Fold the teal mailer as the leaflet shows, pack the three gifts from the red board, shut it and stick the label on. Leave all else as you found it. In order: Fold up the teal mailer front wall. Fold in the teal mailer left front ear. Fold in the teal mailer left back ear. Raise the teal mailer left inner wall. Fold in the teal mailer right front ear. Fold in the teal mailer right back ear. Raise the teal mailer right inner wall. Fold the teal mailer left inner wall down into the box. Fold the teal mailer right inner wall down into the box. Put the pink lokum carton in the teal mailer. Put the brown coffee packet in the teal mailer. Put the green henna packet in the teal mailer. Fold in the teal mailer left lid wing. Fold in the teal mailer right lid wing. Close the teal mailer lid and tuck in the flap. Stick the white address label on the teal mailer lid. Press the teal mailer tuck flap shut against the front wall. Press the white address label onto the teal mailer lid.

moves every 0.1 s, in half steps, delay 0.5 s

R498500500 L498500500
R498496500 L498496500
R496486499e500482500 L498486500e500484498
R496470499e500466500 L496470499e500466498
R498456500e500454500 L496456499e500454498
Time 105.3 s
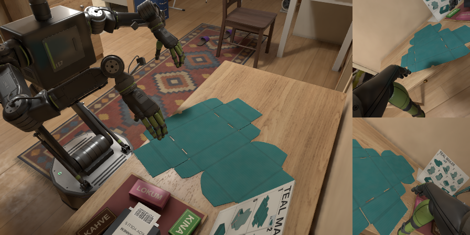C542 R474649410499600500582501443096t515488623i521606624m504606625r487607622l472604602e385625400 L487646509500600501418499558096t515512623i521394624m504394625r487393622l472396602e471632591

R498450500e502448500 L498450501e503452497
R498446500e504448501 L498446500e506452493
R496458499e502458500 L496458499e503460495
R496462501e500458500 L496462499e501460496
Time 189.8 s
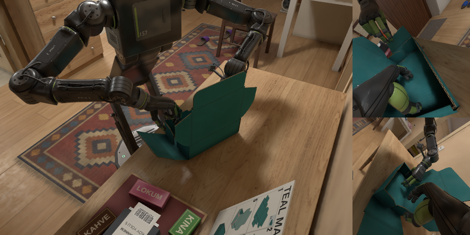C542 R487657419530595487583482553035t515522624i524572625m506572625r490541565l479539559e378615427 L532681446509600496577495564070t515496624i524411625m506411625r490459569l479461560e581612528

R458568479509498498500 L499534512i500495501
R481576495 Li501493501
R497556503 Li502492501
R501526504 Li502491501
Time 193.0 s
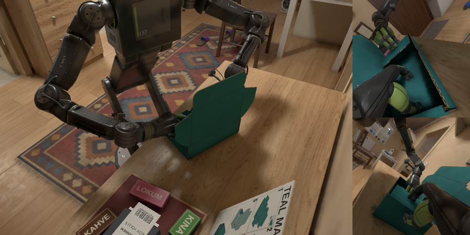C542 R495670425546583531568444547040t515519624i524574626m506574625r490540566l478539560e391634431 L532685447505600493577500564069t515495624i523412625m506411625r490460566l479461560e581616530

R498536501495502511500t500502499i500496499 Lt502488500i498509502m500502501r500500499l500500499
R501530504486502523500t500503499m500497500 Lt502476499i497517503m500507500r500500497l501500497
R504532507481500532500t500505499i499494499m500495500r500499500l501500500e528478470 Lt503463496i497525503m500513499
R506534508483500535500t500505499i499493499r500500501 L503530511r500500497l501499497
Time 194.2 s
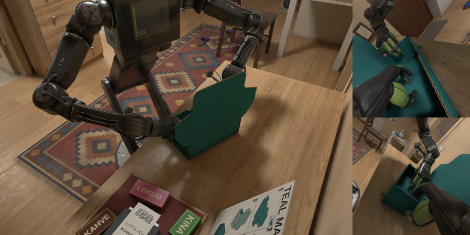C542 R495679424524596512580474554023t516531622i523568624m507569624r490541556l479540555e394629426 L529685446506600493577500564040t516468622i523403624m506423624r490460561l479461555e580616529

R491500502490500522500t501517495 Lt501499500i499516502
R484500498495500511500t502519493i499493498m500494498 Lt500489501i499518501
R482500497 Lt499487501i498519501
Rt502518493i499490497m500491496r500501499l500500499 Lt499487501i498520501m499502501
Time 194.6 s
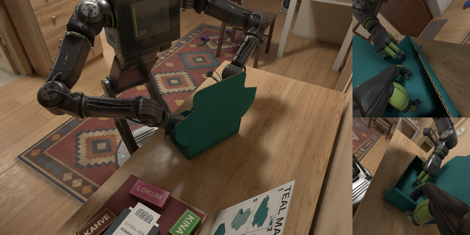C542 R495679425501600498583501556019t516531623i523565624m506565623r490541558l479540555e402624421 L530685446507600494577499564070t514493624i525405624m507410625r490460564l479461559e580616528

Ri499487497m500488496 Lt500489501i498521501
Lt501491501m500503501
Rt502518493i499486496m499487495r500500499l501500499 Lt501492500i498517500m500502500
R490504499t502520493m499487495
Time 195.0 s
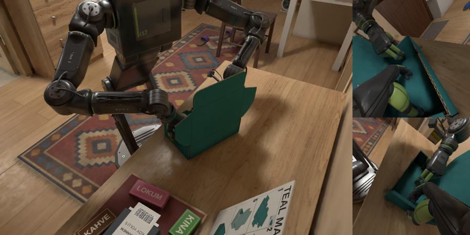C542 R495679424487599491581516556019t516532623i523565625m506566624r490541559l478541554e406622419 L530685447505600493577501564085t515506623i525404625m507408625r490460565l479461559e581616530

Rt502521492i499486495m500486494r500501499 Lt502496500i499511500
R490504499502500500500 Li500508500
R488502497509500490500t503522491i498485495m500485494r499501499l500501499 Lt502500501i500505501
R484500496516500479500t503523490i498484495e480506507 Li500503501
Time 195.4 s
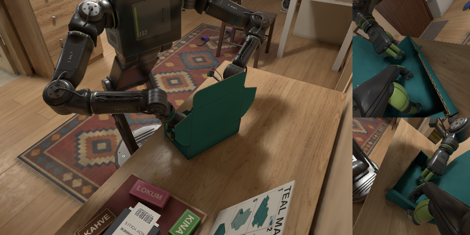C542 R494678424487599490582516556018t516534623i523566625m506567624r490542558l478541553e406622419 L530685447505600493577501564070t514496624i524413625m506410626r490460565l479461559e581616530

R484498496519500476500 Lt502501500i500501501
R486496497519500474500t503524490i499481494m499483493r500500499l500500499 Li500499501
R488494497520500472500 Lt502502500i500497502
R488496497520500472500 Lt501502500i500496501
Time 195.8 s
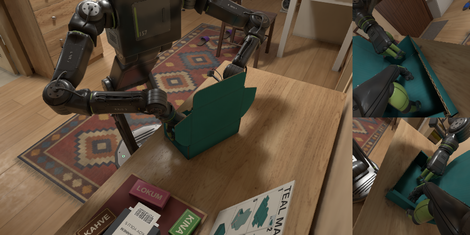C542 R494678424488599491582515556017t516534623i523566625m506567624r490543557l479541552e406622419 L530685447505600493577500564062t514492624i523419625m506411626r490460565l479461559e580616529

R490498498522500471500t504525489i497484494m499486494 Lt500503500i500495501
R492500500522500469500t503518494i498490497m499491497 Lt499502500i500494501
R494502500522502469500t501505498i500498499m500499499 Li500493501
R498506501521502472500t500499500i501503500m500503500 Li500491501
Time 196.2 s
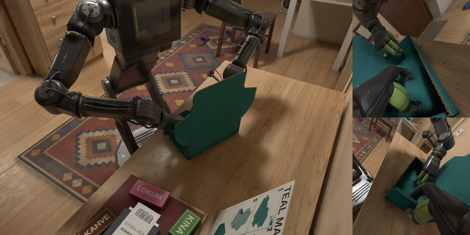C542 R493678424506600504582493556011t515537622i523563624m507563624r489543557l478542551e398623422 L530685446505600493577500564062t516493624i523419625m506411626r490460565l479461559e580616529

R499514504515500483500 Li500490500
R501524504t501500500 Li500488500
R503532505 Li500487500
R502540507499500506500t500496501i499501501m500501501r500498507l501498506 Li501486499
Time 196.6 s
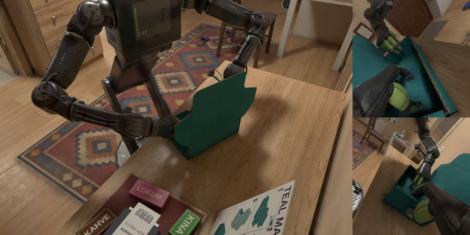C542 R493677424527595518578468554009t515536623i523560624m506560624r490543557l478542551e392628426 L530685447505600493577500564065t516495625i523418626m506411626r490460565l479461559e581616530

R504542507493500519500t500496502r500498508 Li501486499
R506542510488500532500t500498501i499501501m500501501r500498510l501498508e539486475 Li502485499
R511544513484500539500t501505499i500498499m500498499r500500506l500500504 Li502484499
R504504499500500500500t501509498i499496499m500496499r500501501l501500500 L504504499500500500500i502482499 B500500500
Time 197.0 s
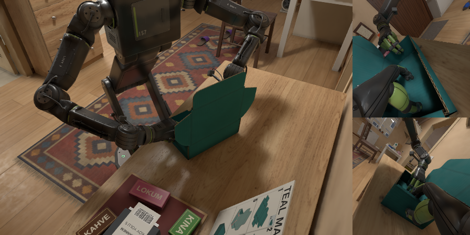C542 R494678424539588526573453550015t515533623i524563624m506563624r490543556l478542551e391633430 L531685447505600493577500564067t516496625i523417626m506411626r490460565l479461559e581616530

R504504501502500499500t501507498r500503502 Li502480498
Rt500501500i500499500m500499500r500501501l501500499 Lt499500500i501492498
Rt500496501i500501500m500501500r500500502l500500502 Li500507500
Rt499496501r500499503l500500502 Lt498498500i499511501
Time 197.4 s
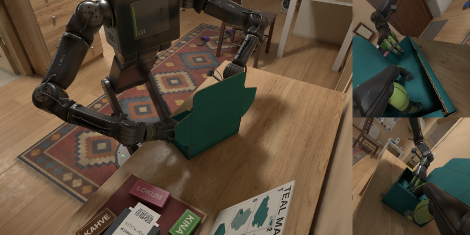C542 R493678424534592518576462552021t515529624i524565626m506565625r490539559l479539557e391630428 L530685447506600493577500564067t516496625i522417626m506411626r490460565l479461559e580616530

Ri500501500r500501505 L496502507500500500500i499509501m501499500
R499504504496498509500t500505499i500497499m500497499r500501503 L497506505t499497500
R503504505490498522500t501513496i500493498m499493498r500502500l500500498 L497514503i500503501
R506506508486498531500t502518494i499490497m499490496r500500497l501500497 L497520503i500503501
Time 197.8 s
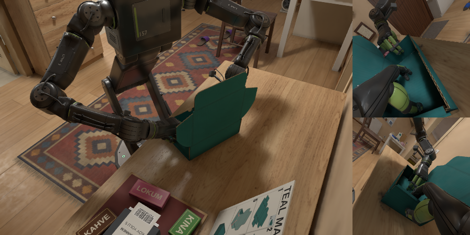C542 R495678423532594515578465553014t516534623i523562625m506563625r490540561l479539557e391628427 L532685446505600493577500564078t517498624i524399624m506411626r490460565l479461559e581616530

R506508508483500533500t502518493i499490497m499490496r500500497 L499526506i500503500
R506510508483500533500t502518493r500500497l501501498 L500528506t500495500i500502500
R506510508483498535500r500501497l501501498
R506512508483498535500t503520492m500493498l500500498 L502528509
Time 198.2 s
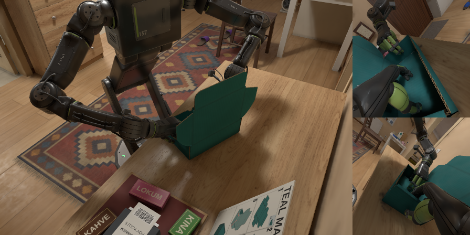C542 R494678423529595514578468553019t515531624i523565625m507565625r490539564l479539559e391628426 L531685447506600493577500564072t515497624i524409625m506411626r490460565l479461559e581616530

R504512507483500533500m500494499r500501498l500500498 Lt501495501
R499512504487500526500t503529487i498491497m500492498r499501498l500500498 Lt502495501
R490510498t504531485i498490497m500491497l500501498
R486508497t504532484r499501499l500501498 Lt503496501i500500501
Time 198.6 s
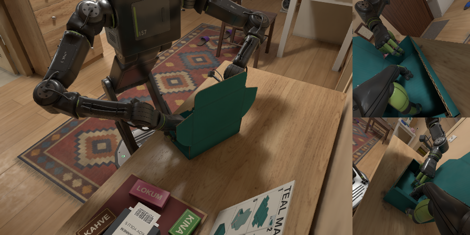C542 R495678424508600503582492556010t515535623i524561624m506561623r490540560l479540556e398623422 L531685446505600492577501564072t513498624i524411625m507411626r490460565l479461559e580616530

Rm500490496r500501499 Lt503496501
hold
Li499501500
Rt503530486m499489496r500501499l500501499 Lt503497501
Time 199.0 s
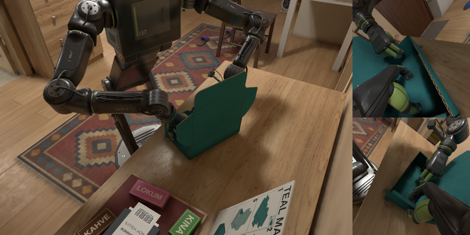C542 R495678424487599491581516556011t515533624i523559623m506560623r490541558l479540553e408621418 L531685446505600492577501564070t513496624i524411625m507411626r490460565l479461559e580616530

hold
Lt504497501
R488510497502500499500
R487512495509500490500 Lt504497500i499500500
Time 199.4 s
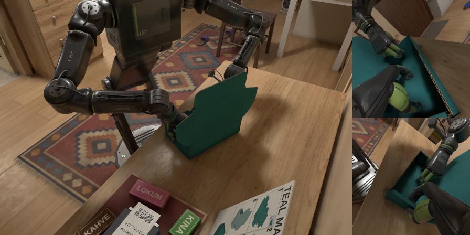C542 R495678424486599491581516556010t516535623i523560624m506561624r490542556l478541552e408620418 L531685446505600492577501564070t514495624i524411626m507411626r490460565l479461559e580616530

R487512495513500483500 Li498500500
R485514494516500479500
R487516495516500479500e487516511 Lt505497500
R487516495516500479500t503527486i498487495m500488495
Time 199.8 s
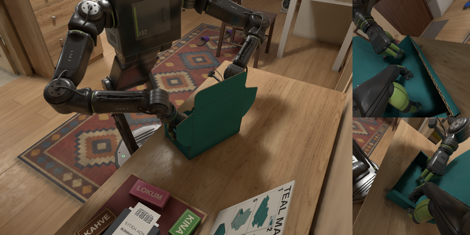C542 R495678424487599491581516556010t515535623i523560624m506561624r490543555l478542551e407620418 L531685446506600493577500564070t514495625i524411625m507411626r490460565l479461559e580616529

R488524497510500484500
R488534497
R490540499t503521491i499489496m499490495 Lt506497501
R492542500t502518493i499491497m499491496 Li499501501
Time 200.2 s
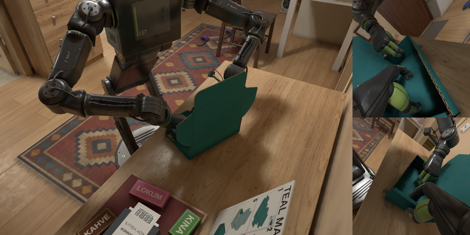C542 R495678424500600501582500557009t515537623i523561624m506561624r490543555l478542551e402622420 L531685446506600492577501563070t514496624i524411625m507411626r490460565l479461559e580616529

R494546500t502515495i499492498m499493497
R495552503505502505500t501514495i499493498 Lt507498501
R495552503
R493552502t501516494 Lt508497501
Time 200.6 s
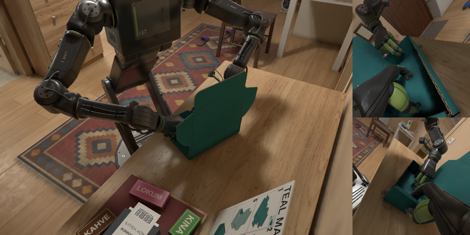C542 R495678424512599507581486557009t515537622i523561624m506561624r490544556l478542551e397624422 L531685446506600492577501563070t514495624i523410625m507411626r490460565l479461559e580616529

R493552502507502506500t501520493i499493498m500493497
Rt502523491i499491497m500492496
Rt502525490i499490497m500491496 Lt509497500i500499500
R493542502t501523492i499492497m500493497
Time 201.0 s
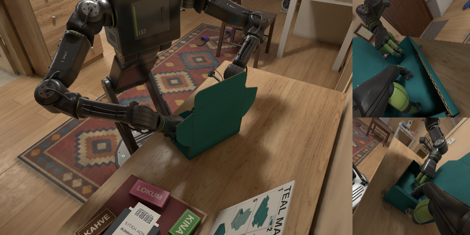C542 R495678424513599506581486558010t516535623i523560624m506560624r490544555l478542550e398625422 L531685446505600492577501563070t513496624i523411626m507411626r490460565l479461559e580616529

R493530502t501520493i499493498
R495516505t501516495i499496498m500496498
R497502505t500511497i499498499m500498499 Li499499500
R500498506502502509500t500507499i499499500m500499500 Lt508497501
R504498509494502517500t500504499i500499500m499500500
R504500509486500521500t500503499i500499500r500500501l501500501
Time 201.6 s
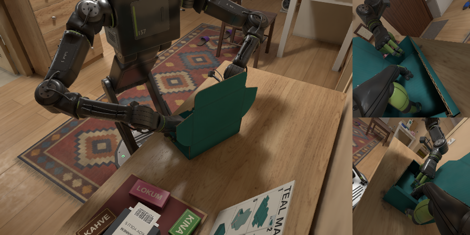C542 R495678424513599506581486557010t516534623i524559624m506559623r490543554l478542550e398625422 L531685446505600492578501563070t514496624i524411626m507411626r490460565l479461559e580616529

R506502510484500523500t500502499i500501500m500501500r500499502l501499502 Li498499500
R504502509485500525500r500499503l501499503 Lt507496500
R504504507485500525500t501503500r500499503
R500502502487500517500t502511497i500496499m500496499r500499503l500499502
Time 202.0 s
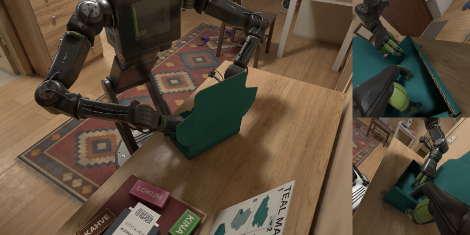C542 R495678424509599507582488557011t516534623i523561624m506560624r490543555l478542550e398624422 L531685445505600492578501563071t516496624i525411626m507411626r490460565l479461559e580616529

R490498498494500509500t503523492i499490497m500491496r500500501
R489498495t504531486i498485495m499486494r500500499l500500499 Li498500500
Ri497484494m499485493r500501498
R492498498503500495500t504527488i497483494m499483493r500501498l501501498e504498499 Lt507497501
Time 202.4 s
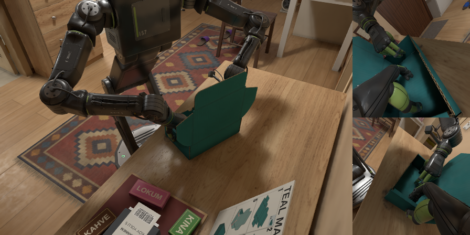C542 R495678424493600496582508557015t515532624i523562625m506561624r490542557l478541552e405621419 L531685446506600492578500563070t516496625i524411625m507411626r490460565l479461559e580616529

R494496499510500484500r500501498l500501498
R492496498514500477500i498485494 Li498501500
R492496498517500475500m499486493 Lt506497501
R493496496517502475500t504526488i498483494m499484492
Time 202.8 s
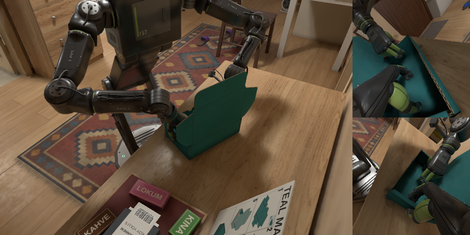C542 R495678424485598491581518556010t515537623i524562625m506562624r490542559l478540554e408620418 L531685446506600492578500563070t516495624i524410625m507411626r490460565l479461559e580616529

R493498496517502475500
R493498496513502483500 Li500501501
R493498496t504528487i498485493 Lt506497500
Li500502501
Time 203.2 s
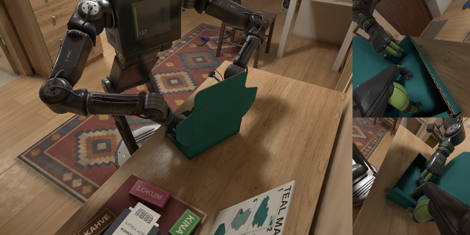C542 R494678424494600497582507557004t515540623i522559625m507558624r490543557l478542552e403620419 L531685446506600493578500563070t515495624i523410625m507411626r490460565l479461559e580616529

R495498497502502499500
Li500502500
Lt505498500
R494506499m495484491
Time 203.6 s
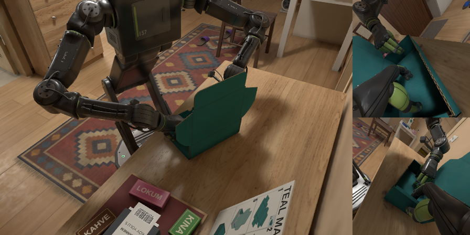C542 R494678424510599507581488557004t515539623i523557625m510557625r490544557l478542551e397623422 L531685446506600493577500563070t515495625i523410625m507411626r490460565l479461559e580616529

R494518499
R496528499 Lt505498501i501503501
R498538500m504487493
R498540500t504529486i499486494m505488494
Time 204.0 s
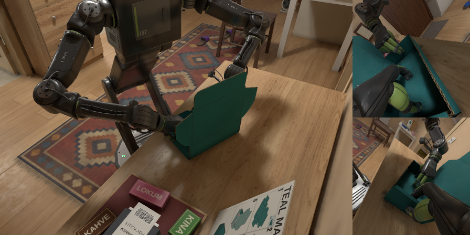C542 R494678424511599508581487557004t515539623i523557625m510557625r490544557l478542551e397623422 L531685446506600492577501563070t516495624i523410626m507411626r490460565l479461559e580616529

Rt503528487i499487494 Li501503500
R498542501t501514495i499494498m500494497
R499546504t499499500i498500500m497499500r500500501
R499548504t499498500i499502500m496502500 Li502502500
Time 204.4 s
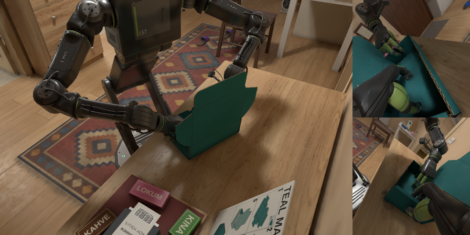C542 R494678424512599508581486557003t515538623i522557625m500556624r490544556l478542551e397624422 L531685446506599492577501564070t515495624i523410625m507411626r490460565l479461559e580616529

Ri499502500r500500501
Ri500501500m498501500 Lt505497501
Rr500500501
Rt499505499m500499500r500501503
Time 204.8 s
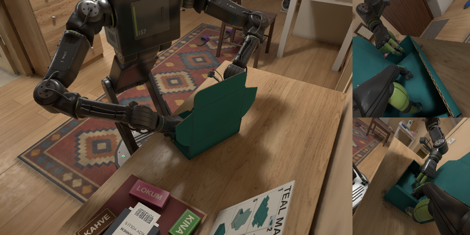C542 R494678423513599506581486558004t517538623i524557625m506556624r490544556l478542551e397624422 L531685446506599492577501564071t515496624i523411625m507411626r490460565l479461559e580616529

R491542502t499506499
Rt499505499i500502500m500501500r500501504 Lt504497500
R491536502t498495499i500510500m501510500r499499505l500499501 L499502512i501503501
R493526502t498493499m501511501r499498511l501498505 L499462512
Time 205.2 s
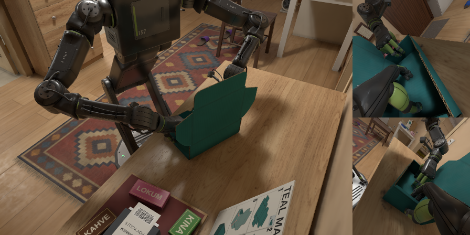C542 R495679424515599506581485557011t517532624i522558625m501558624r490544554l478542551e398625423 L531685445506599492577500564071t516496625i524411625m507411626r490460565l479461559e580616529

R493516502t498492500i501508501m503509501l501499504 L499420506t501500500
R491506502m503504501r500499515l501498504 L497396503t497502500i499499500e514452495
R491480504m503502500r500500513l501498503 L503400513t496502500e514452502
R494444507t501500500m502501500r500500512l501499503 L516410527500496500500e514458516
R489418503503506503500r500500503e507464481 L535438548501490502500i500499500
R472412497501514504500r500500498 L553468567501482502500
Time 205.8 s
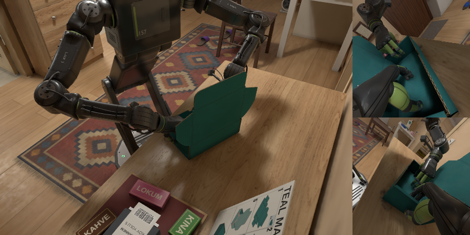C542 R496679424514599506581485557021t515529624i523565625m502565625r490543555l478541553e397625423 L531682447506600494577499564067t519493625i525413626m507411626r490460565l479461559e581614530

R450434487498524508500r500500496l500500501 L563492578503478503500
R430462474496532509500r500500497 L565498578503478503500
R418480465495538511500r500500498 L565500577503478503500
R415488462497540512500r500500498 L565500577503478503500
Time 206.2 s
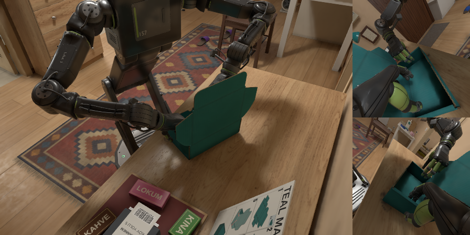C542 R494673424512599508581486557030t514524624i524569626m506569625r490541571l479538558e396622421 L533661448506600493576500565069t516495625i524412626m507411626r490460565l479461559e585604534

R415488462498540510500 L567500577503478503500
R414488464495538511500r500499498 L567500577503478503500
R437492473496528509500 L567500577501478502500
R471498491499514504500 L567500577501478502500
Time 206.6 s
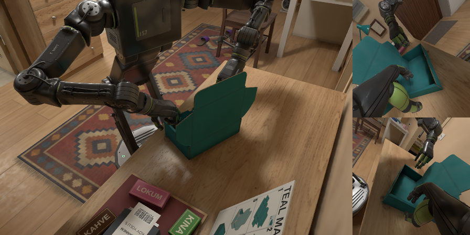C542 R485658420508600505590491543030t515525624i524569626m506569625r490541569l479539559e385611422 L546656464504600495566501575069t515495625i524411626m507411626r490460565l479461559e588600555

L569500578503478503500
L567500577503478503500
L549500558501484502500
R498502501 L522502528
